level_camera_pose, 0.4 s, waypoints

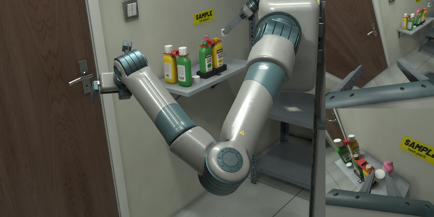R 283 480 2165, -75 65 14, 18 -1 98, 37. L -183 441 1203, -30 58 76, 95 11 29, 128. Base. Camera 682, -3 38 93, 100 9 0
R571620791425565514518499598037 L454610551470558576595511529128 B500500500

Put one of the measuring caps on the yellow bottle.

R557617781424565500500501600027
